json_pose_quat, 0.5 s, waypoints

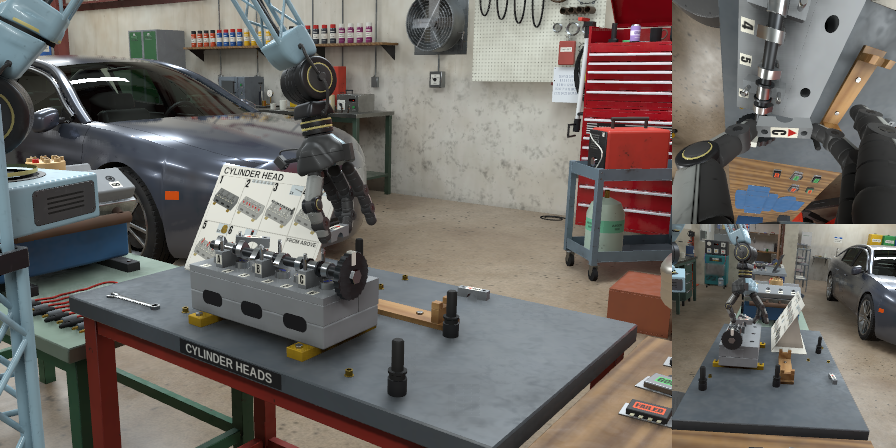R 418 -470 228, -1 -20 -98, 100 -7 0, 66, tips 0 -45 175, 30 95 177, 0 44 178, -30 94 176. Camera -809 -1011 524, 89 39 -21, 40 -92 0
{"arm": {"position": [0.418, -0.470, 0.228], "rotation": [0.071, 0.728, 0.678, -0.075], "gripper": 0.066, "thumb": [0.000, -0.045, 0.175], "index": [0.030, 0.095, 0.177], "middle": [0.000, 0.044, 0.178], "ring": [-0.030, 0.094, 0.176]}}

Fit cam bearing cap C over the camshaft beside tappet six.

{"arm": {"position": [0.385, -0.440, 0.218], "rotation": [0.070, 0.790, 0.603, -0.089], "gripper": 0.052, "thumb": [0.000, -0.029, 0.172], "middle": [0.000, 0.019, 0.173], "ring": [-0.030, 0.094, 0.177]}}
